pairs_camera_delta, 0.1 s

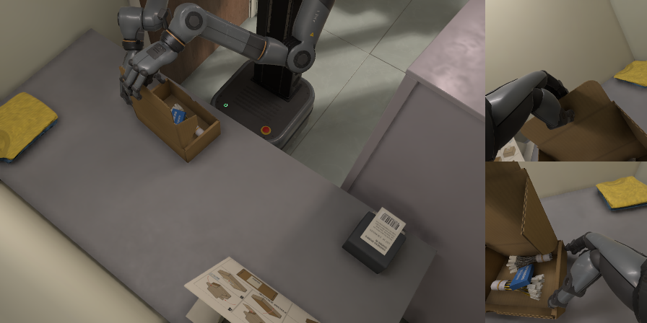R -306 -221 1308, 55 70 46, -79 61 2, 96, tips 17 -14 121, 29 102 125, 6 107 125, -18 107 121. L -272 -197 1076, -35 65 67, 62 -38 69, 21, tips 17 -30 122, 25 -65 124, 6 -70 124, -15 -71 121. Base. Camera 1146, 1 -45 -89

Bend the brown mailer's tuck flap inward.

R: position x=-1 y=+4 z=+9 rotation rx=-0.3 ry=-1.3 rz=+0.8 grip=-8 thumb thumb_x=-11 thumb_y=+8 thumb_z=+1 index index_x=+1 index_y=+5 index_z=-2 middle middle_x=+0 middle_y=+0 middle_z=+0 ring ring_x=+0 ring_y=+0 ring_z=-1 | L: position x=-1 y=+1 z=+0 rotation rx=+0.1 ry=+0.1 rz=+0.0 grip=+8 thumb thumb_x=-1 thumb_y=+6 thumb_z=+1 index index_x=+0 index_y=-4 index_z=+0 middle middle_x=+0 middle_y=-1 middle_z=+1 ring ring_x=+0 ring_y=+0 ring_z=+0 | base forward=+0 left=+0 turn_left=+0.0
